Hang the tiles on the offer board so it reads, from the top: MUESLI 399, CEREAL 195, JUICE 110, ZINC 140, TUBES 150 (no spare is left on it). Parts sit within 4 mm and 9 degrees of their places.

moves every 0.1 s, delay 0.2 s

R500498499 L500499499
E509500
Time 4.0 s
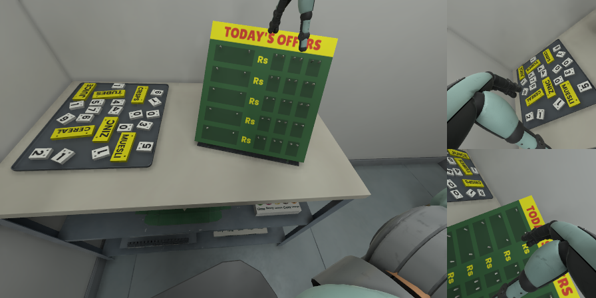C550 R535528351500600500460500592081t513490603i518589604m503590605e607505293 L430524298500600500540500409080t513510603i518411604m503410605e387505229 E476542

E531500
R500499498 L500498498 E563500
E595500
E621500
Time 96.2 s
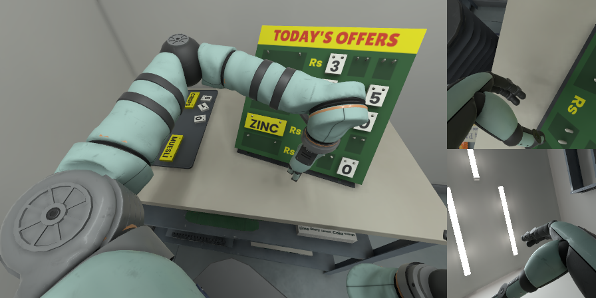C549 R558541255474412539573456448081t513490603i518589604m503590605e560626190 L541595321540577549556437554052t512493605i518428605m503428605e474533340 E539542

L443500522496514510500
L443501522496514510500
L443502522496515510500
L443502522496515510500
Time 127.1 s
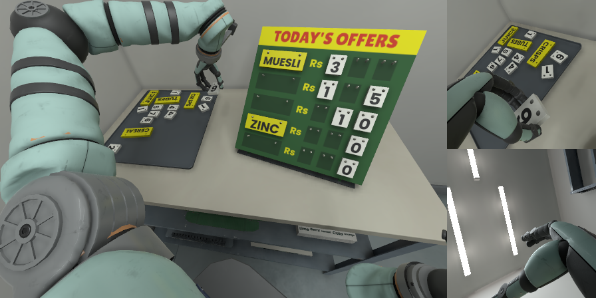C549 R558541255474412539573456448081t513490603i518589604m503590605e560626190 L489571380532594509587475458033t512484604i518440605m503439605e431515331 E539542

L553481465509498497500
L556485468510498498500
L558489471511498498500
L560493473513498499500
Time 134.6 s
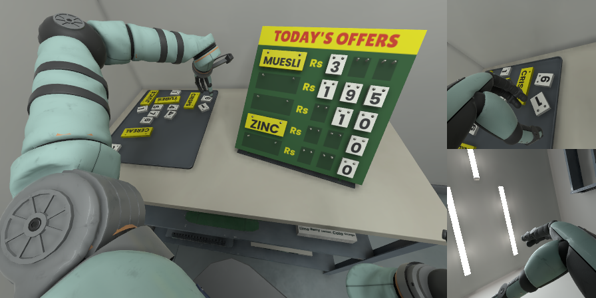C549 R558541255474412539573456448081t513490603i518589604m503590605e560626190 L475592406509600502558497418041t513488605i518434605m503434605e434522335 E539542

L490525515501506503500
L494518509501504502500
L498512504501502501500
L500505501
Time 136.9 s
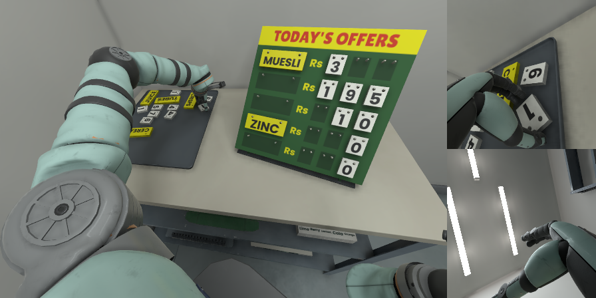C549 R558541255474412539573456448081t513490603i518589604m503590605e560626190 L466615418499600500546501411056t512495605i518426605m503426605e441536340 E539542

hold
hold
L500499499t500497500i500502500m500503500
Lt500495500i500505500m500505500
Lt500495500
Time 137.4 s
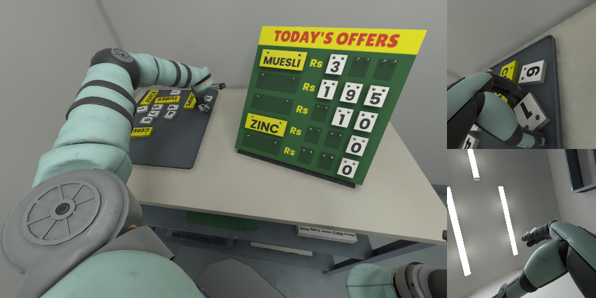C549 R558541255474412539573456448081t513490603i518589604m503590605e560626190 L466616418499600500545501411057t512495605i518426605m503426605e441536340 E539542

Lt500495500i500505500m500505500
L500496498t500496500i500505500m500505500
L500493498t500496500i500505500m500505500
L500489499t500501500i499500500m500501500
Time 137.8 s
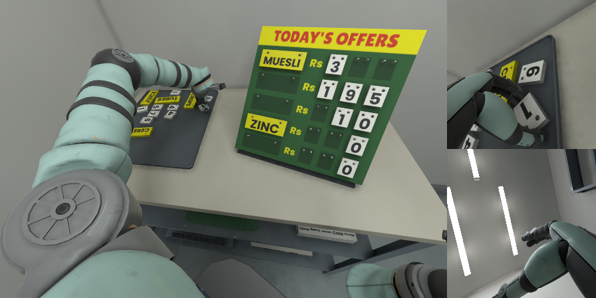C549 R558541255474412539573456448081t513490603i518589604m503590605e560626190 L466616418499600501545501411048t513491605i518431605m503430605e441537341 E539542

L500486497500499500500t500492499i499504499m500501499
L503481491499496497500t501484498i499508499m500503499
L507477485499492494500t501479496i500512498m500506498
L511474478498487492500t501481497
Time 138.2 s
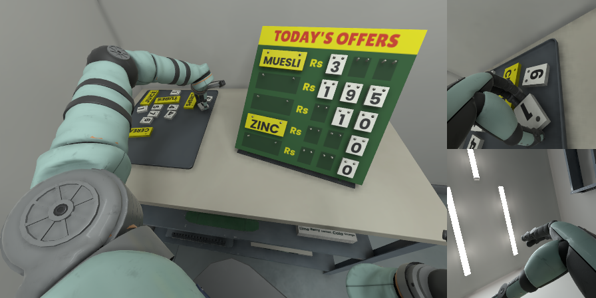C549 R558541255474412539573456448081t513490603i518589604m503590605e560626190 L466612417500600500546501411046t513491605i518433605m503433605e440534340 E539542

L513471470497483490500t501480497i500514498m500508499
L516468463497479488500
L519467458497476486500
L520467456497476485500
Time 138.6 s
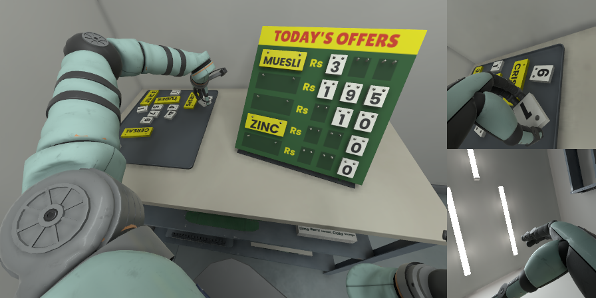C549 R558541255474412539573456448081t513490603i518589604m503590605e560626190 L471602408512599499561492421043t512488604i518433605m503433605e435527337 E539542

L520468455496476485500
L521469454496475486500
L523470454497475486500
L526472455497475486500e497489494
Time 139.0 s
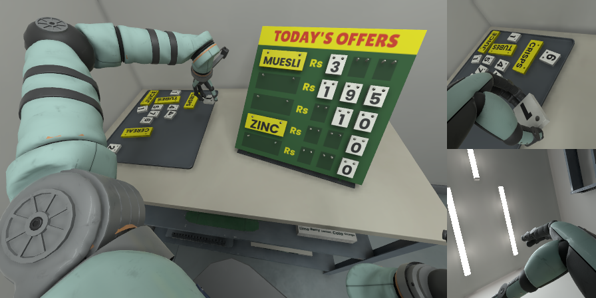C549 R558541255474412539573456448081t513490603i518589604m503590605e560626190 L482586388536593505583471452043t512489604i518434605m503433605e426520331 E539542

L529474456497475486500
L536478458497475487500
L542483461497475488500
L547487465497474488500
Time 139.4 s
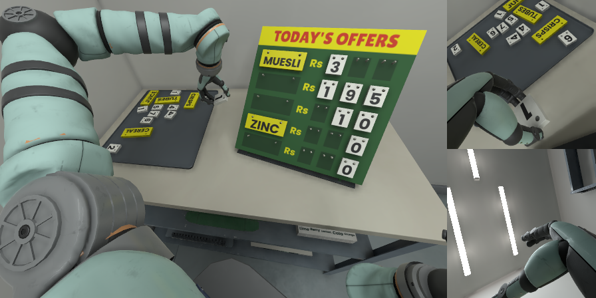C549 R558541255474412539573456448081t513490603i518589604m503590605e560626190 L492576372549585517587454482043t512489604i518434605m503433605e425517329 E539542

L551491468498474489500
L554495470498473489500e546494510
L556497471498473489500e550496508
L558499473499473489500e554502507
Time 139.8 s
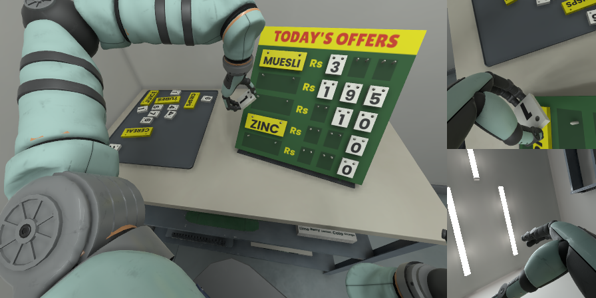C549 R558541255474412539574456448081t513490603i518589604m503590605e560626190 L512570357553577536578439517043t512489604i518434605m503433605e438514333 E539542

L558502476500474490500
L554505480500476490500
L549507485500478491500
L541510491500482493500
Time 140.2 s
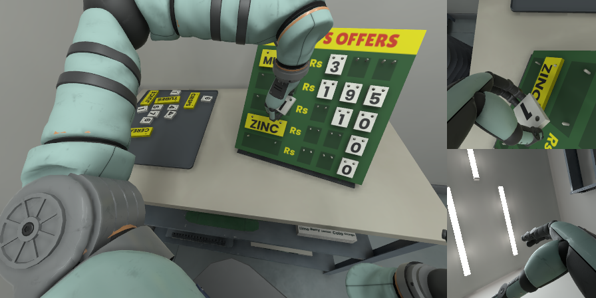C549 R558541255474411539574456448081t513490603i518589604m503590605e560626190 L537570347545570556555429545043t512489604i518434605m503433605e461514336 E539542

L532511496500487494500
L522509499501492495500
L513506500501495497500
L505503500
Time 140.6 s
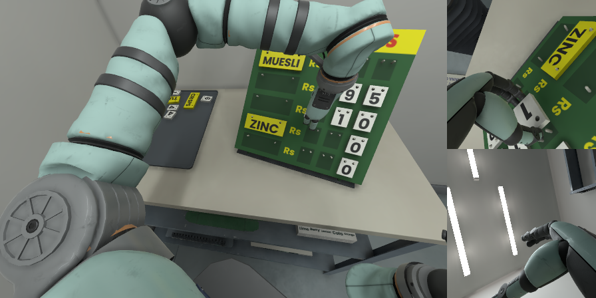C549 R558541255475411539574456448081t513490603i518589604m503590605e559626190 L554574344534566567533425557043t512489604i518434605m503433605e478518335 E539542

L501500500
L500499500500500499500
hold
hold
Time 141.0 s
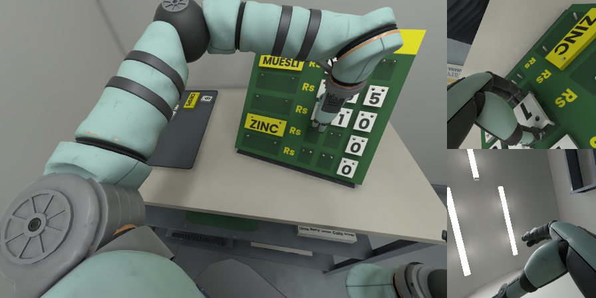C549 R558541255474411539574456448081t513490603i518589604m503590605e559626190 L558576344533564569528423558043t512489604i518434605m503433605e482520334 E539542

L499500501
L500501503499500499500
L500502503
L500502503
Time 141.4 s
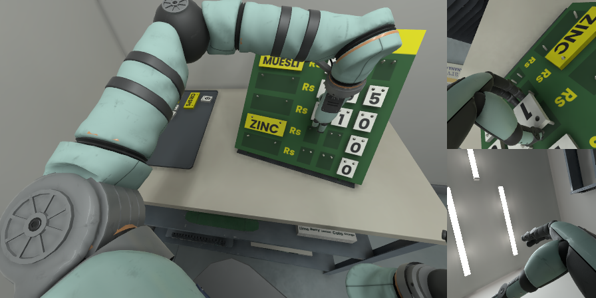C549 R558541255474412539574456448081t513490603i518589604m503590605e559626190 L558577345533564569528423558043t512489604i518434605m503433605e482520334 E539542

L501502503
L502502503
L501502503
L501502502
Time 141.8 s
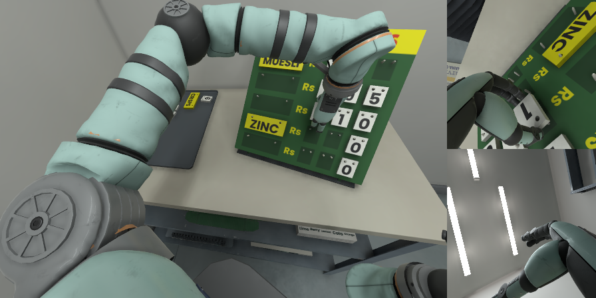C549 R558541255474412539574456448081t513490603i518589604m503590605e559626190 L559578347534565568527424559043t512489604i518434605m503433605e482522335 E539542

L501502502
L501502503
L501502503
L501501502
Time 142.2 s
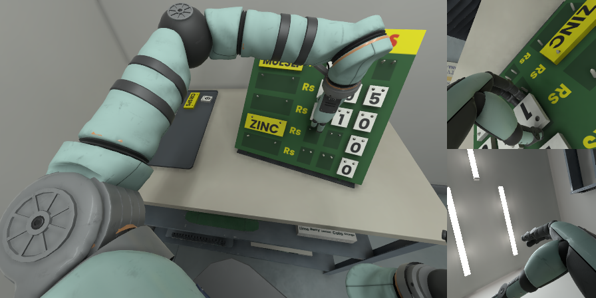C549 R558541255474412539574456448081t513490603i518589604m503590605e559626190 L560580348534565568527424559043t512489604i518434605m503433605e483523335 E539542

hold
hold
hold
hold
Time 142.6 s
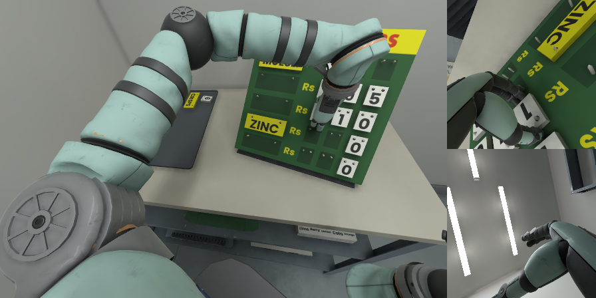C549 R558541255474411539574456448081t513490603i518589604m503590605e559626190 L560581349534565568527424559043t512489604i518434605m503433605e483524335 E539542

hold
L498499499
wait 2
L499498499i500512498
Lt501491499i500506499m500503499
L499498498t500501500i499500500m500500501
Li500499500m500499500
L499498499t500501500i500498500m500498500
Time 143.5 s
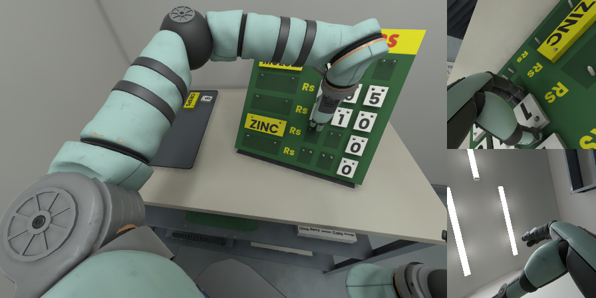C549 R558541255474411539574456448081t513490603i518589604m503590605e559626190 L560581349534565568527424559043t512489604i518434605m503433605e483524335 E539542

Lt500501500i500498500m500498499
L499498499t500503500i500497500m500496500
L498496496i500497500
L497493493
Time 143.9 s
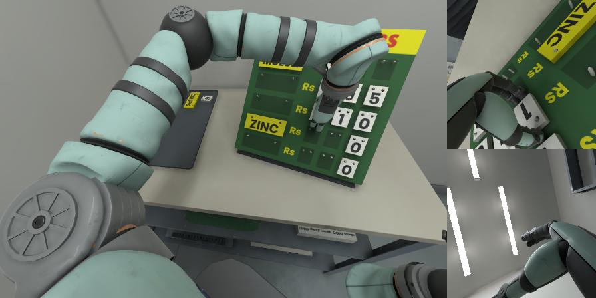C549 R558541255474412539574456448081t513490603i518589604m503590605e559626190 L560581349534565568527424559048t512492605i518431605m503431605e483524335 E539542

L494488489
L490485486500501500500t501500500
L482486490498503501500
L474489496497506502500
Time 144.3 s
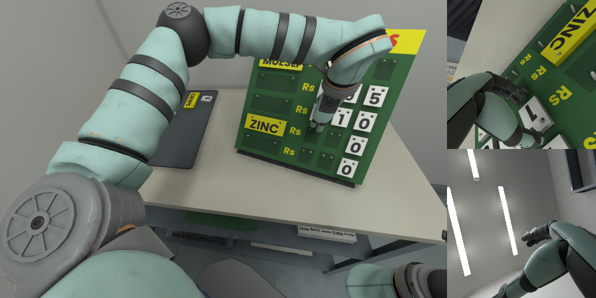C549 R558541255474412539574456448081t513490603i518589604m503590605e559626190 L558578346534564568527424558053t512494605i518429605m503428606e481522335 E539542

L463491503496510503500
L453493508496513504500t500499500
L444496513495515505500
L439499517495517506500
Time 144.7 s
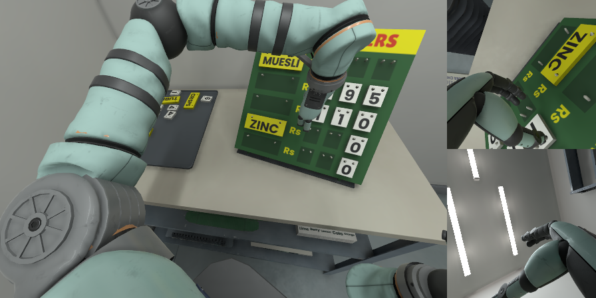C549 R558541255474412539574456448081t513490603i518589604m503590605e559626190 L545573345540568561537427558053t513494605i518429605m503428606e464518337 E539542

L437502520496518506500
L438505522496518507500
L439508524497517508500
L441510526498517509500
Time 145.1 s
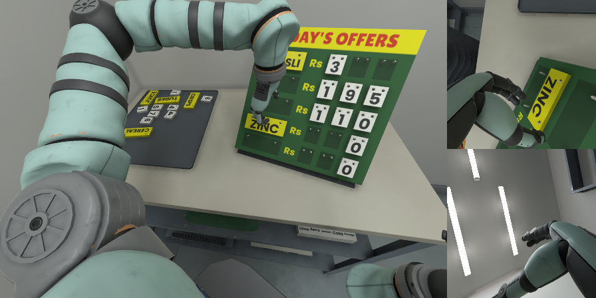C549 R558541255474412539573456448081t513490603i518589604m503590605e560626190 L522574351548574547554433551052t513493605i518429605m503428606e444518336 E539542

L443512529498517509500
L445515531499517510500
L447517533499517511500
L448517535499516512500e491503496
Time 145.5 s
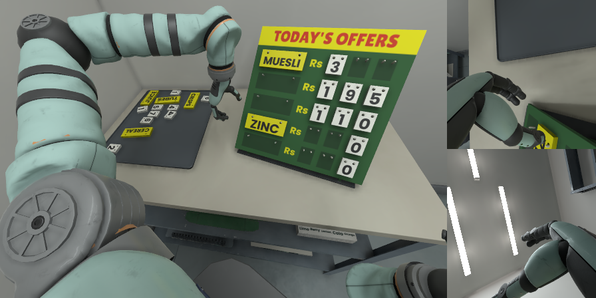C549 R558541255474412539573456448081t513490603i518589604m503590605e560626190 L496579362549582530573442537052t513493605i518429605m503428606e426520331 E539542

L449517536500516513500e496501498
L450517536500517514500
L451518536499517515500
L451518537499517515500
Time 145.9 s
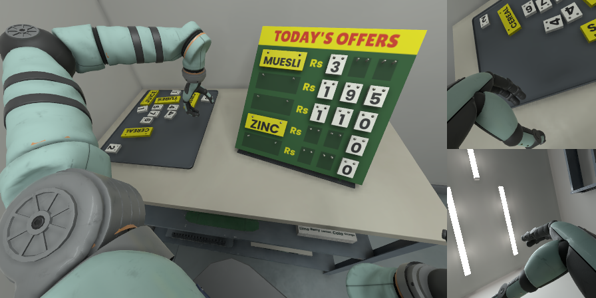C549 R558541255474412539573456448081t513490603i518589604m503590605e560626190 L473587377541590517588456517052t513493605i518429605m503428606e420522328 E539542

L451519537500517515500
L452520536500517515500
L457519533500516515500
L462519528500514514500
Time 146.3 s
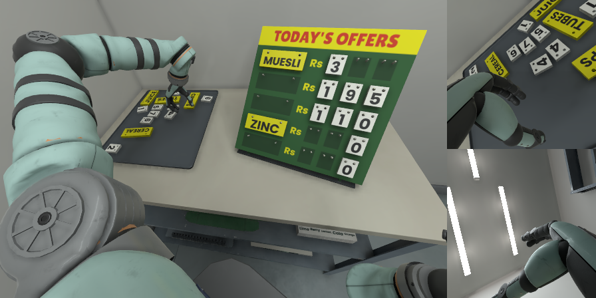C549 R558541255474412539573456448081t513490603i518589604m503590605e560626190 L451596393524597505597476493052t513493605i518429605m503428606e422525331 E539542

L469518522500511511500
L476517516500509508500
L484513510501506506500
L490509505501503504500
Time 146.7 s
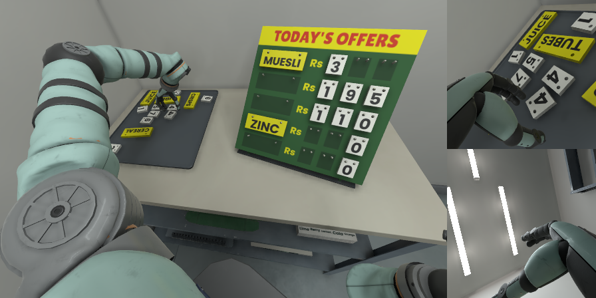C549 R558541255474412539573456448081t513490603i518589604m503590605e560626190 L433606405506600500596494473052t513493605i518429605m503428606e427531335 E539542

L496504502
hold
hold
L500497498500501500500
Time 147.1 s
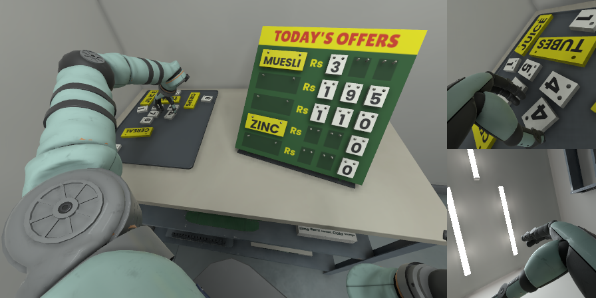C549 R558541255474412539573456448081t513490603i518589604m503590605e560626190 L428611409500600500595500468052t513493605i518429605m503428606e429535336 E539542

hold
L500498499
hold
Lt500498500i500502500m501503500
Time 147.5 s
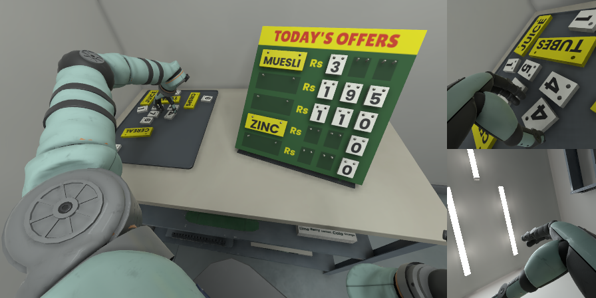C549 R558541255474412539573456448081t513490603i518589604m503590605e560626190 L428611409500600500594500467052t513493605i518429605m503428606e429535336 E539542

L501502498t500495500i500503500m501502499
L501505498501499500500t500498500i500502500m500502500
L501506499t500495500i500504500m500502500
L501506499t500501500i500500501m500501500
L500505498t500501500i500499500
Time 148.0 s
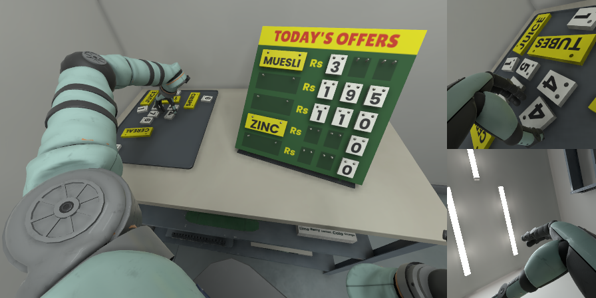C549 R558541255474412539573456448081t513490603i518589604m503590605e560626190 L428612409500600500595500467047t513490605i518431605m504430605e429535337 E539542

L500503498
L500501499t500501500
L500499499
hold
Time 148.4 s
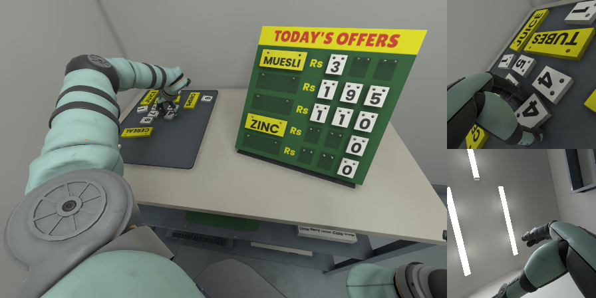C549 R558541255474412539573456448081t513490603i518589604m503590605e560626190 L429615409500600500595500468046t513490605i518431605m504431605e430537337 E539542

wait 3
L501498498
hold
hold
L500497498
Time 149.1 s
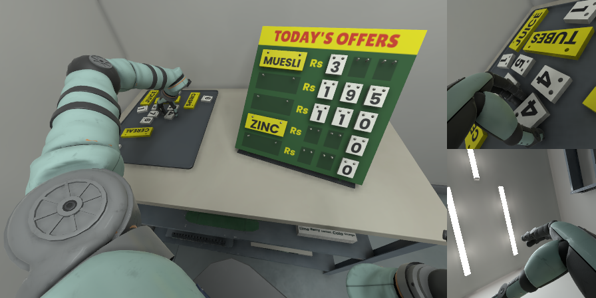C549 R558541255474412539573456448081t513490603i518589604m503590605e560626190 L429616409500600500595500468047t513490605i518430605m504431605e430537337 E539542

hold
Lt500497500i500503500m500503500
L500499499t500495500i500505500m500505500
Li500505500
Lt500496500i500505500m500505500
Lt500496500i500505500m500505500
L500496498t500496500i500505500m500505500
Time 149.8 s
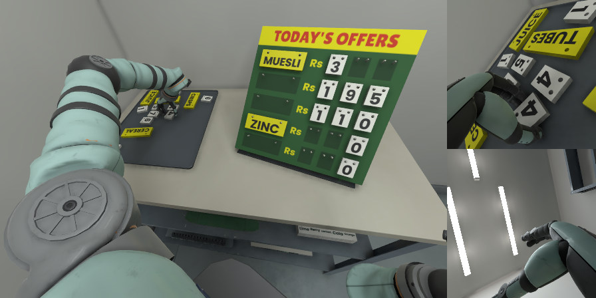C549 R558541255474412539573456448081t513490603i518589604m503590605e560626190 L429616409500600500595500468039t513487605i518435605m504436605e430537337 E539542

L500493498t500501500i500505500m499500500
L500489498t500496499i500502499m500501499
L501486497500499500500t501488498i500506499m500503499
L506485492499496497500t502479496i500509498m500506499
